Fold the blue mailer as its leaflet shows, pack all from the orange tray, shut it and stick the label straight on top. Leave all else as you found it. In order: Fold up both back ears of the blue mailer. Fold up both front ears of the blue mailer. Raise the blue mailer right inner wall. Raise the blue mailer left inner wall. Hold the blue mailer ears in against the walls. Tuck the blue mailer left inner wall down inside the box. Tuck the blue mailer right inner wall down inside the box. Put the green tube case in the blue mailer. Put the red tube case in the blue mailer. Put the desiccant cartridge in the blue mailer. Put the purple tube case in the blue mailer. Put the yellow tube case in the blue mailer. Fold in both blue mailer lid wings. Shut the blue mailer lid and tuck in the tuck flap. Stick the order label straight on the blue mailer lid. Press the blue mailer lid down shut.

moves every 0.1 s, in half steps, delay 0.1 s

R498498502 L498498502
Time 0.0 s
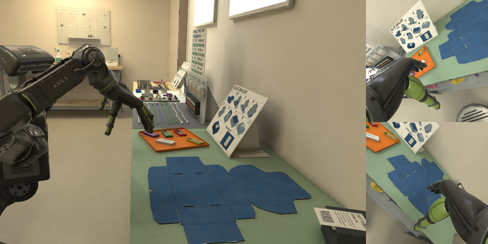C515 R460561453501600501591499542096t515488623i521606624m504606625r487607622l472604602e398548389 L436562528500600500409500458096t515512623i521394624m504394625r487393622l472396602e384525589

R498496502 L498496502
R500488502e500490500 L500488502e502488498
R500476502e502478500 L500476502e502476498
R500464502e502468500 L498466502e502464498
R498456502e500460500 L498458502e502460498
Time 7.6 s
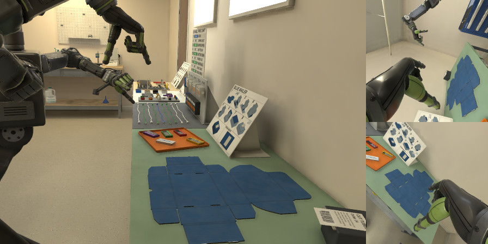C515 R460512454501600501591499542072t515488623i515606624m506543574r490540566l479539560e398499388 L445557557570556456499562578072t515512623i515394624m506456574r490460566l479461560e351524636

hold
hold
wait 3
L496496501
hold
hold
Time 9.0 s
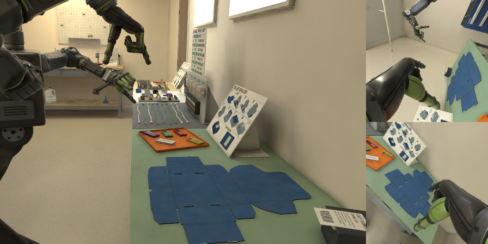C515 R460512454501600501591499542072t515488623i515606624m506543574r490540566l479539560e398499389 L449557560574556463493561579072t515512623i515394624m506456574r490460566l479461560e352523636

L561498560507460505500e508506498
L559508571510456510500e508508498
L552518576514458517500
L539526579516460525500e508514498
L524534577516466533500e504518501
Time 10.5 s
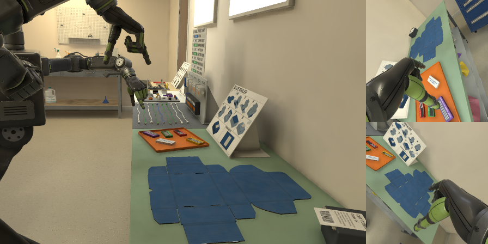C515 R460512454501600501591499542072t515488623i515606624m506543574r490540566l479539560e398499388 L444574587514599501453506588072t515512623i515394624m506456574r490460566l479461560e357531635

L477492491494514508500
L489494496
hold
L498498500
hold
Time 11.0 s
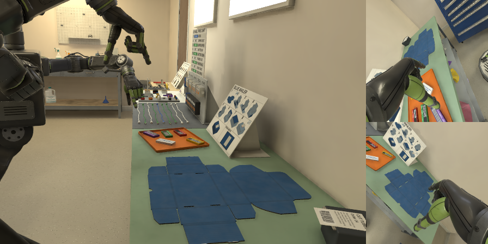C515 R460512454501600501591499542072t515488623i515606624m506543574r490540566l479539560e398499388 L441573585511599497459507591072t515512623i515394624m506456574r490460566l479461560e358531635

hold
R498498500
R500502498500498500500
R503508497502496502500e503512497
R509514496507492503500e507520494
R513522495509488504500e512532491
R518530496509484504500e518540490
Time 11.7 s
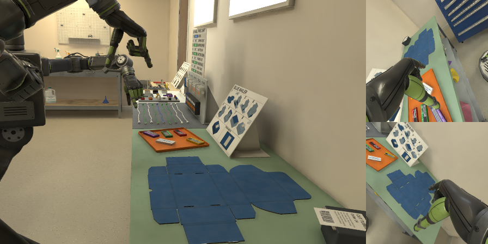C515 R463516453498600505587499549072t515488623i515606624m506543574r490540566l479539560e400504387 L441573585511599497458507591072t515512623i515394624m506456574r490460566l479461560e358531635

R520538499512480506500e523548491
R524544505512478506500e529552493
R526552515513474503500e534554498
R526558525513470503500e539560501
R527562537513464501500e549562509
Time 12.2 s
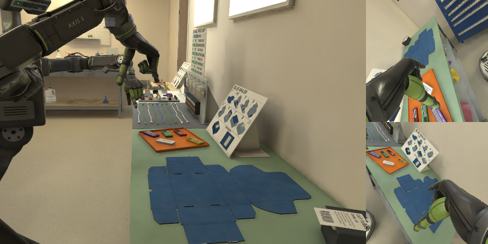C515 R470530457491598516573496568072t515488623i515606624m506543574r490540566l479539560e408518386 L441573585511599497458507591072t515512623i515394624m506456574r490460566l479461560e358531635

R526564550513460501500e557560516
R525566564512458499500e561560523
R520564578511458495500
R514564589511456493500e569554540
R510560596508454492500e563528543
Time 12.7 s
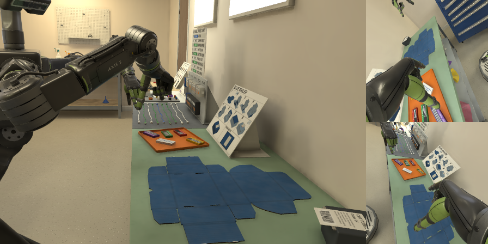C515 R476547474486597521545488589072t515488623i515606624m506543574r490540566l479539560e425534394 L441573585511599497458507591072t515512623i515394624m506456574r490460566l479461560e358531635

R503552602506452488500e567514552
R495550604505452485500e564514557
R490550601502454483500e561508560
R485544596500456484500e557500563
R481540588498458484500e551494560
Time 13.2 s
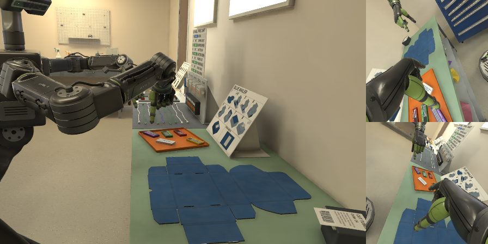C515 R476561501490598517501482598072t515488623i515606624m506543574r490540566l479539560e442537409 L441573585511599497458507591072t515512623i515394624m506456574r490460566l479461560e357531635

R481536578498462482500e544488558
R481532568496466482500e537486553
R482528557496468484500e532482550
R486524546496472484500e527484547
R488520536495478487500e521484538
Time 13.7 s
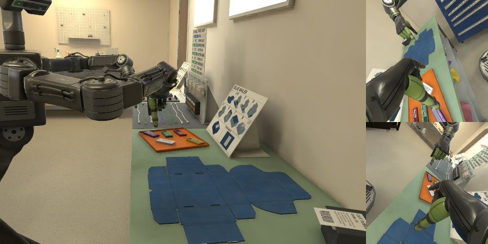C515 R471571519501599511465490593072t515488623i515606624m506543574r490540566l479539560e451533423 L441573586511599497458507591072t515512623i515394624m506456574r490460566l479461560e357531635

R490514527495482489500e515486529
R492510518498488492500e511490522
R494506510499494496500e507492513
R497502503500498498500e504498507
hold
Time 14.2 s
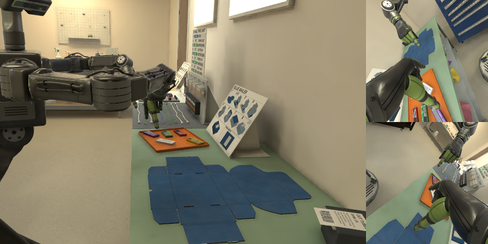C515 R471573523505599510458493590072t515488623i515606624m506543574r490540566l479539560e454530428 L441573586511599497458507591072t515512623i515394624m506456574r490460566l479461560e357531635

hold
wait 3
R496496499
hold
hold
R498498498
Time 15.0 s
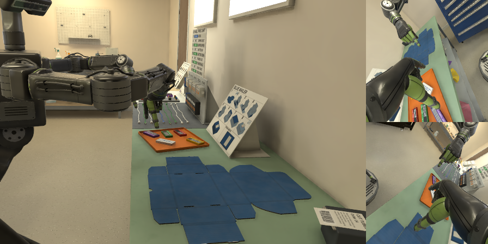C515 R470573523505599510458493590072t515488623i515606624m506543574r490540566l479539560e454530428 L441573586511599497458507591072t515512623i515394624m506456574r490460566l479461560e357531635

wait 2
B501496498
B504487493
B508476487
B511465482
B514456478
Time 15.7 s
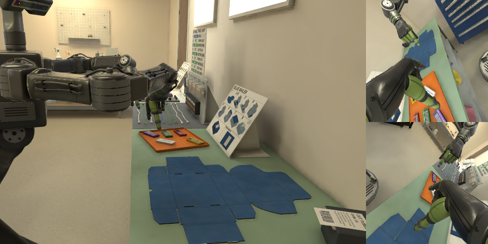C515 R477573512505599509461494592072t515488623i515606624m506543574r490540566l479539560e457530417 L450573576511599496462508592072t515512623i515394624m506456574r490460566l479461560e369531627

B516448474
B517443471
B518439469
B518438468
B518439468
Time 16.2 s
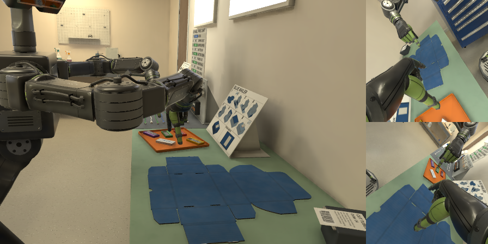C515 R500573469506599509472493596072t515488623i515606624m506543574r490540566l479539560e468530382 L481573535510599496473507596072t515512623i515394624m506456574r490460566l479461560e402531600

B517442470
B516447472
B514453476
B512462480
B509472486
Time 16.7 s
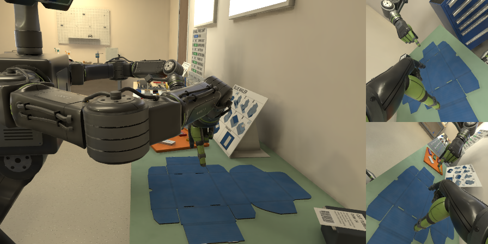C515 R512573436507599509481493598072t515488623i515606624m506543574r490540566l479539560e473530349 L499573504510599495481507598072t515512623i515394624m506456574r490460566l479461560e429531573

B506483491
hold
hold
hold
hold
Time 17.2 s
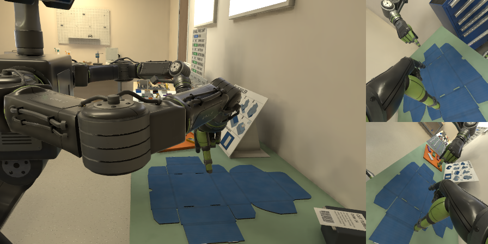C515 R514572432507599508482493598072t515488623i515606624m506543574r490540566l479539560e474530344 L502573500510599494483507598072t515512623i515394624m506456574r490460566l479461560e433531569

hold
hold
hold
hold
hold
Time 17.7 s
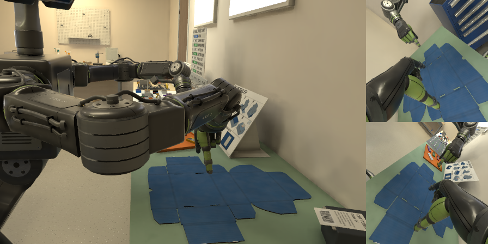C515 R514573431507599508482493598072t515488623i515606624m506543574r490540566l479539560e474530344 L502573499510599495483507598072t515512623i515394624m506456574r490460566l479461560e433531568

R516514509t500506502i500494502 L517514512t500494502i500506502
R541532517t500512501i500489501 L542532523t500488502i500511502
R570554529t500511501i500488501 L572554535t500489501i500512501
R589568537t500510499i500489496 L590568545t500490499i500511497
R591572539t500509494i500488488e542536587 L593574548t500492495i500510491
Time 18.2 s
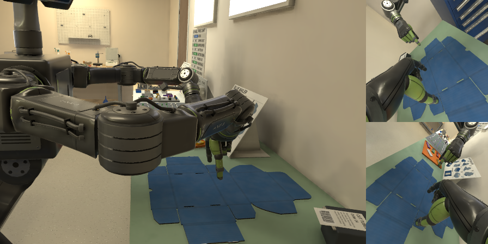C515 R528584437507599508482493598052t515501624i515591625m506543574r490540566l479539560e481536356 L516583506509599494483507598051t515499625i515409625m506456574r490460566l479461560e441537563

R584568536t500511488i501487483e537530592 L587570548t500490489i501513483
R570554529t501511484i501491487 L571556539502502498500t501488483i501510485
R552542523t500504491i500497494 L554544531t500494489i500503492
R529522512t500503495i499501500 L530524516t500495493i500501498
R509506504t499504498i500497499r500500499l500500499 L509506504t499497499i500503499
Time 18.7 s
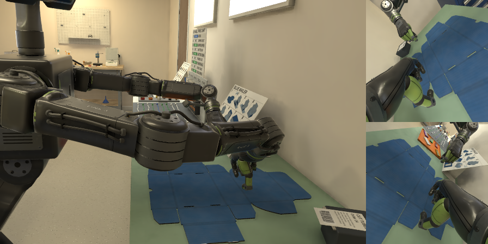C515 R545598444506599508482493598032t516514609i516578608m506543574r490540566l479539560e488543375 L533598516509599494484508598031t516485608i516422608m506456574r490460566l479461560e453544549

Rt500501498i500499499r500501500l501500500 Lt500498498i500501500
R496496499t500503499i500498499r500500499
Rt501501499i500501500r500500501
Rt500501499
hold
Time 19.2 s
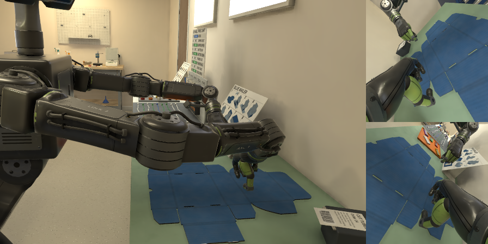C515 R545598444507599508482493598027t516517607i516576607m506543574r490540566l479539560e488543376 L533598516510599494484507598028t516483607i516424608m506456574r490460566l479461560e454544549

R500498498
Rr500500499 L497496497
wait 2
L498498498
R495502505504500499500 L498504500
R490516521512500497500 L495522505
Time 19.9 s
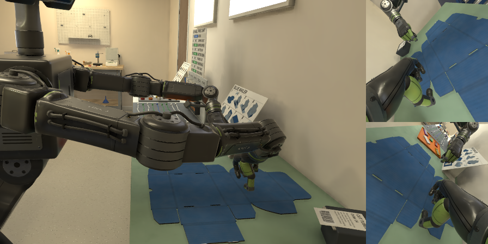C515 R546598444507599508482493598028t516517607i516576607m506543574r490540566l479539560e488543376 L534598516510599494484507598028t516483607i516424608m506456574r490460566l479461560e454544549

R485534540522500497500 L492542508e504518491
R477552563534498496500 L491564512500502500500e504528483
R477560569536498496500 L491574514e509536475
R481560553530498495500 L491572512500502500500e510534473
R487550532519500496500 L494556508
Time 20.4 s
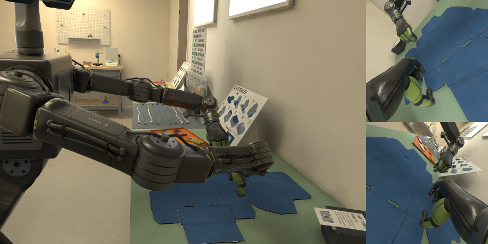C515 R541611460510593534480468593028t516517607i516576607m506543574r490540566l479539560e485558380 L532615519509599494486508599028t516483607i516424608m506456574r490460566l479461560e454551545

R491540512 L495540503
R497528503 L494524499
R496522499 L496510499
R498522498
Rt503499500
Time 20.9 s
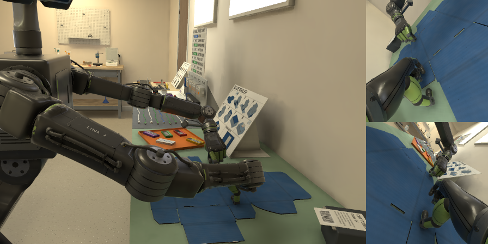C515 R541615462512592537480466592028t514517606i516576607m506543574r490540566l479539560e484562382 L531619520510599494486507599027t515483606i516423608m506456574r490460566l479461560e455554542

L500510498
Lt502501501
Li500499500
L499510494
R495522497505498503500 L500508484
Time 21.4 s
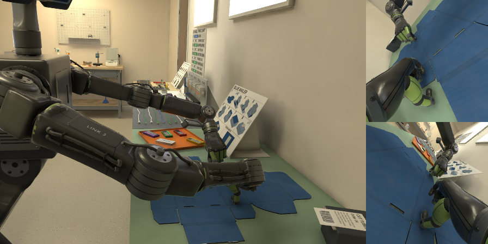C515 R541615462512593536481467592028t516517606i516576607m506543574r490540566l479539560e484561383 L532619520510599495486507599028t516483607i516423608m506456574r490460566l479461560e456554542

R495524497 L502506473t502501500
Rt502499500 L503504467
L502504471
hold
L499504486
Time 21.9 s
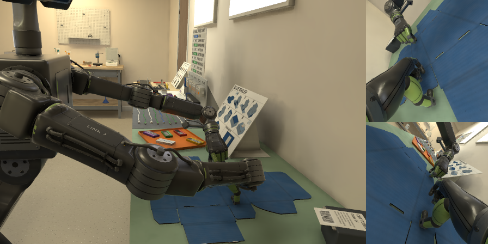C515 R541615462512593536481467592028t516517607i516576607m506543574r490540566l479539560e484561383 L532619515510599495485506599030t517485607i516423608m506456574r490460566l479461560e456554542

Lt500498499
hold
Lt500497499
hold
Lt500496499
R495524497t502499501 L501498485
L501494485t499496499
L501492485
L501490485t499495498
